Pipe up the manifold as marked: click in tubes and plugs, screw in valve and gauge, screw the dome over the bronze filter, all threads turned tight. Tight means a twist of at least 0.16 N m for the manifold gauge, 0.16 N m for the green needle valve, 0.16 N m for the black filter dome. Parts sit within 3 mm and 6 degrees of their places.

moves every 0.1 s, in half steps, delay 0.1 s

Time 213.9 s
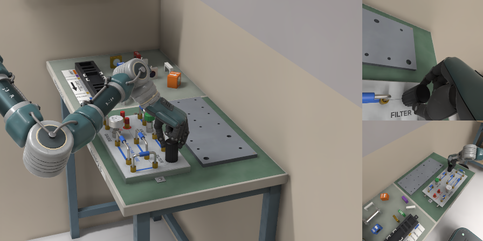C527 R500695602500600500597500477017t513525624i515568625m507545562r490543556l478542551e433663535

R500498502498526500500t502500500i499502500r500499500
R498500502498476500500t502500500i500503500
R496500498498430502500t502500500i500502500
R496500500500402502500t501497499i500504500m500500501e468444417
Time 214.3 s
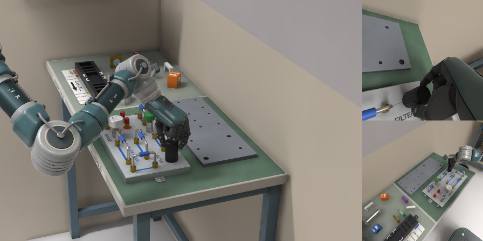C527 R501696603501600500596499471021t514522624i515570625m507545562r490542556l478542551e435666541

R496498500500388502500t501495499i500504500m500499505r500498503l500500503
R496498501502386502500m500499506r500499506l501498505
R498496504502394500500t500498500m500500506r500499505l500499503e492430455
R500496502502406500500t500500501i500501501m499500506l501498504e503436472
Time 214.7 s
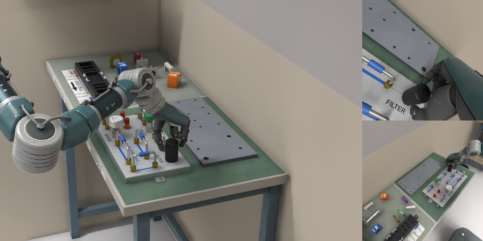C527 R500696602499600499589501547027t515517624i515574625m507544568r490541561l479540555e429654526

R500496500502412500500m499499505r500500502
R498498500502412500500r500500502l501499503
R498498502502412500500m500500502r500500502l500500502
R498496502502406502500r500500502
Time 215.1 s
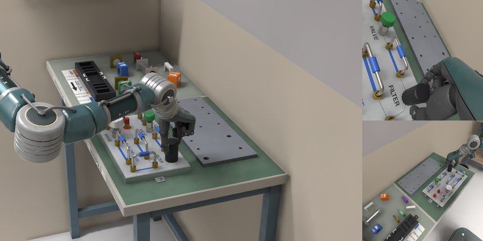C527 R501696602500600499543501590027t515518625i515576626m506543573r490540564l479539558e431647524

R498498502502396502500r500500502
R498498502502388500500
R498498504500384500500
R496496503500392500500t500505500i500493500
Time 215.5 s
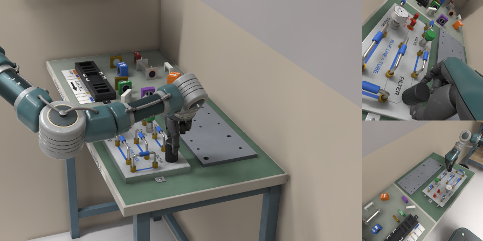C527 R501696602500600500470500595027t515518625i515576626m506543574r490540566l479539559e440651536

R496496501500414500500
R496498498498444500500t500505500i500493500
R498498498498472500500t500505500i500493500
R498500500498492500500t500505500i500497499
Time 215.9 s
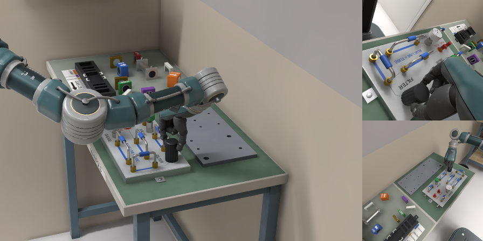C527 R501695603500600501425500566019t515523625i515570626m506543574r490540566l479539559e450651551

Rt500503499i501492498
Rt501513497i503482495m500500498r500500498l500500498
Rt502522493i504473491m500500497r500500497
R498498500498502500500t502526491i505470489m500500497l501500497
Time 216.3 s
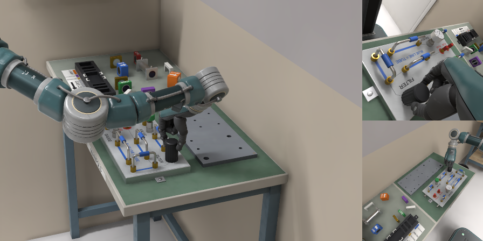C527 R501695603500600500424500565017t515525624i515569626m506544573r490540565l479539558e450650552

R498498498498522500500m500500497r500500497e492496481
R496498500500546498500m500500497r500500497l501501498
R496498498500578498500t503525492m500500497r500500497l500500498
R498500498500602498500m500500497r500500497l500500498
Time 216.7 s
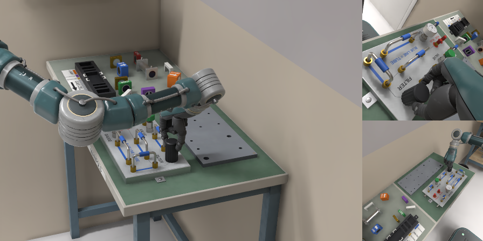C527 R501696603500600500440500580016t513525624i517568626m506544569r490540561l479540555e449650548

R498500498500614500500
R498498500500616498500t506526492m500500497r500501497l500501498e438480414
R498498500500608498500
R496498500500598498500t507526491m500500497r499501498l500501498
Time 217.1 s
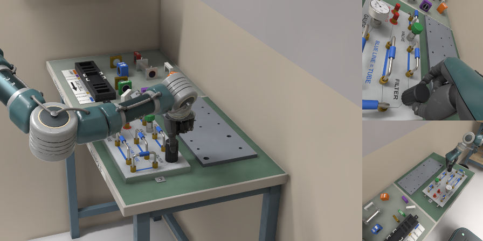C527 R501695602500600499515501599016t513525624i517568626m506544565r491541558l479540553e437650531

R496498501500592498500
R496498501500590498500e478504483
R496498503500588498500m500501499r500502499l500501499e482538502
R496498503500594498500e489562521
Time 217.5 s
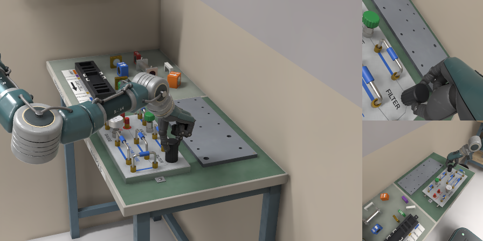C527 R501696602500600499572501569016t515525624i517568626m506544563r490541556l478541551e430647523

R496498503500606498500
R498498504500616498500
R498498504500618498500t506525492i503473490
R497498506500604498500t503513497i501487496e536548579
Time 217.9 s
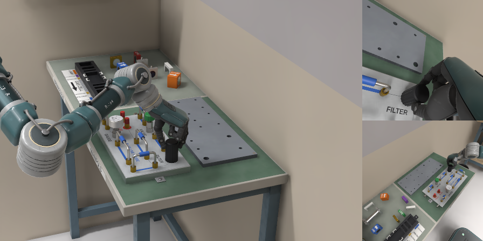C527 R500696602500600500600500501017t515524624i517567626m506545563r490543556l478542551e431659530

R499496506498580498500t500501500i500501500
R499496506498536500500t501500500i500502500
R498498504500486500500t502500500i500502500
R498498500500440500500t501499500i500502500
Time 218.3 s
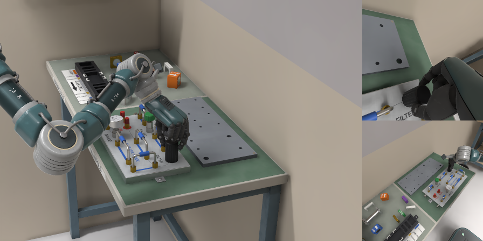C527 R501696603500600500591500460020t514522624i517569626m506545563r490543556l478542551e436666543

R496498500500406500500t501498500i500503500
R496498500500390500500t500495500i499506500m500499505r500499502l500499501
R498498502502388500500m500498507r500498506l501498505e472432430
R498498504502394500500t500498500m500499508r500499505l500499504e488426448
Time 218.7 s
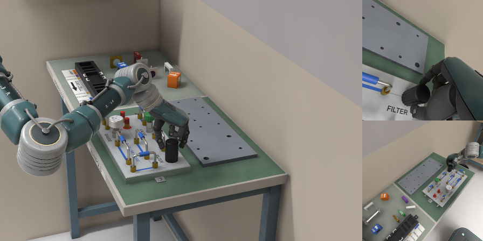C527 R500696602500600498597501525025t515519624i516574626m506544565r490542557l478541551e431658530

R498496502504404500500m500500506r500499503l500499503e500434468
R500496500504412500500i499500500m500501504r500498504l501498503
R500496500502414500500
R498498502502412500500m500500501l501499502
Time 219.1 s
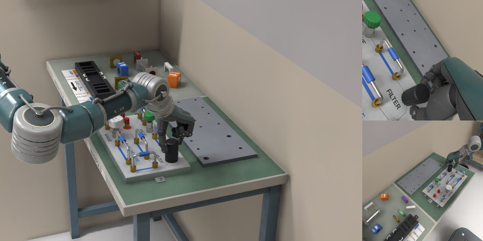C527 R501696602500600499560501580027t515518624i515576626m506544573r490540563l479538557e430647523

R498498502502406500500m500500501r500500502l500500501
R498498502502396500500
R498496504500388500500r500501501l500501501
R498498504500384500500
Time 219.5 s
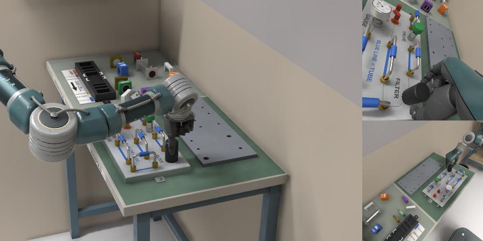C527 R501696602500600500494500600027t515518624i515576626m506544574r490539565l479538558e437650531

R496498503500390500500t500504500i500495500l500501501e563494591
R496498501500410500500t500505500i500494500
R496496500498438500500t500505500i500494500
R496498500498468500500t500504500i500493500
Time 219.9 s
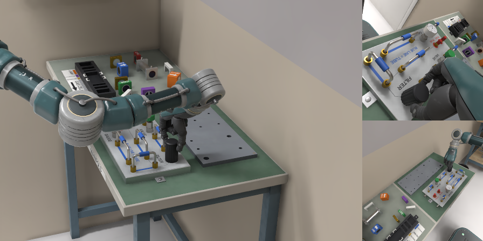C527 R501695603500600501430500572021t515521624i515571626m506544574r490540566l478539559e449650548

Rt500504500i500493500
Rt500500499i500496499
Rt501509498i502488497m500500499r500500499l500500499
R498500500498508500500t501518495i503479493m500500497r500500497l501500497
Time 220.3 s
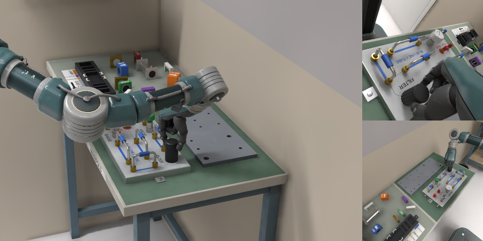C527 R500695603500600500424500565019t515523624i515569626m506544574r490540566l478539559e451650551

R498500498498528500500t503527492i505471489
R498498498500554500500t503526492m500500497r500500497l501501497
R498498498500586498500m500500497r500500497
R496500498498608498500m500500497r500500497l500500498
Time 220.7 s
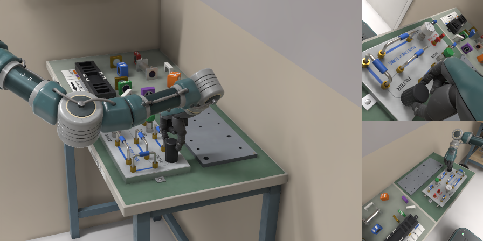C527 R501696603500600500444500583016t513525624i518568626m506544570r490540562l479540556e448651547

R496498498500616498500t506525492m500500497r500500497l500500498e437488407
R496498498500614498500
R496498500500606498500t508525492m500500497r500501497l500501498
R496498501502596498500
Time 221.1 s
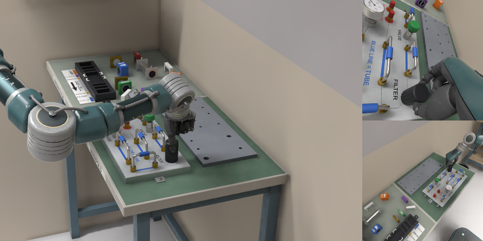C527 R501696602500600499521501598016t512525624i518568626m506544567r491540559l479540553e436649530

R494498501502590498500m500500497l500501498
R494500501500588500500t507526492m500501498r499501499
R494500503500588500500
R493498505500592498500
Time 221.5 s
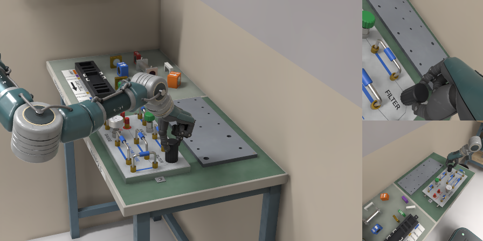C527 R501696602500600499575501566016t514525624i518568626m506544564r490541557l478541551e430646523

R495498505500598498500t507526492m500500499r500502499
R497498506500606498500
R498498504500612498500t511526492i501473490
R498498504500602498500
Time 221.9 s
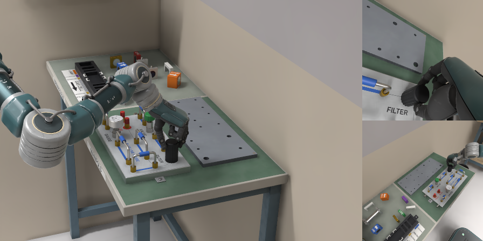C527 R500696602499600500600501501016t510525624i519566625m506545563r490543556l478541551e433652528

R498496502498582498500t515527491
R498498500500470500500t516527491
Rt519527491
Rt519528491i501476491
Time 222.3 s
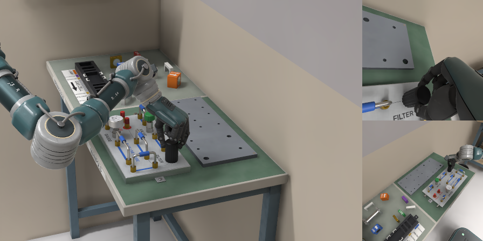C527 R501696602499600500599501485017t514523624i518566625m506545562r490543556l478541551e437658536

Rt510528490
hold
Rt507516496i501486496
R496498501t502502500i501499500
R496496501t501499500i501501500
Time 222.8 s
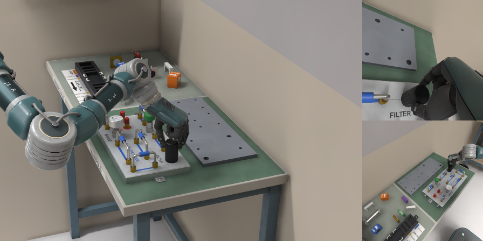C527 R501696602500600500599501488018t515523624i516567625m506545562r490543556l478541551e435656532

R498494502t502499500i501501500
R498482502t501498500i500501500
R498458502500498500500t501498500i500502500
R496434500500490500500t500495500i499507500m500499504r500499502l500499502
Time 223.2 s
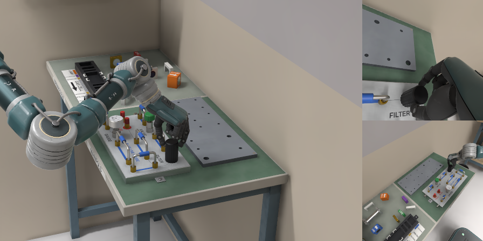C527 R500693602499600500599501487022t516521624i517569626m506545562r490543556l478541551e435656533

R492414497500478500500t500497500m500499506r500498506l500498505e504456480
R483408492500468500500i498504500m500500506r500499504l500499504
R472408484500464500500m500500506r500497504
R455426474500464500500m500500506r500498504l501500502
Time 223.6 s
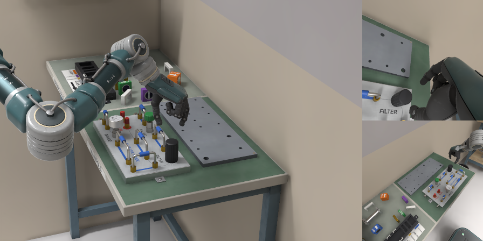C527 R498676601500600500600500505027t516518624i516576626m506544569r490541561l478540555e436648529

R436454464500464500500
R428482461500470500500l500500502
R436498464500480500500r500501502l500500502
R455506476
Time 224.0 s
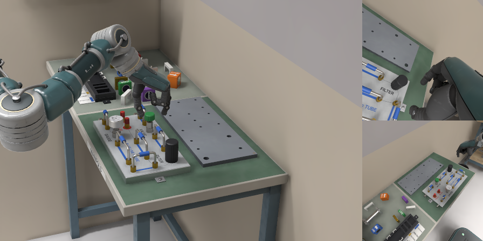C527 R486668593500600500596500528028t516517624i515576626m506544574r490539564l478540557e425635516

R477504491500496502500
R494502501l500500501
hold
hold
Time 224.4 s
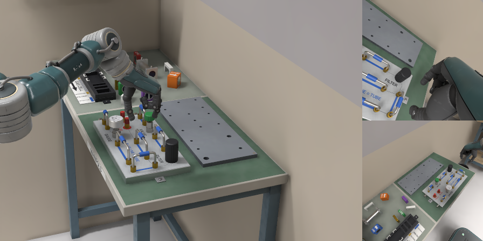C527 R482669591500600499595501531028t516517624i515576626m506544574r490540566l478540559e419628511

hold
Rl501499500
hold
hold
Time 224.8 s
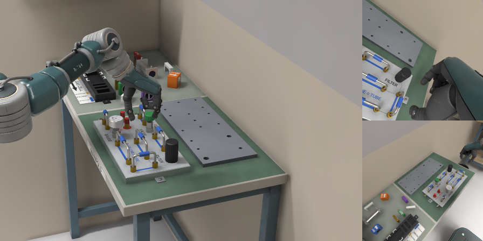C527 R482669591499600499595501530028t516517624i515576626m506544574r490540566l479539559e419628511

hold
hold
hold
hold
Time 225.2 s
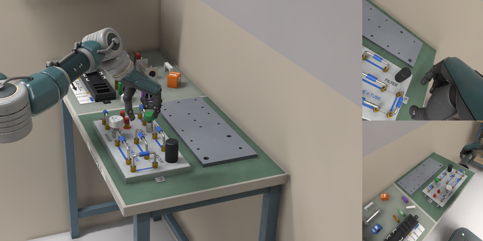C527 R482669591499600499595501530028t516517624i515576626m506544574r490540566l479539559e419628511

done
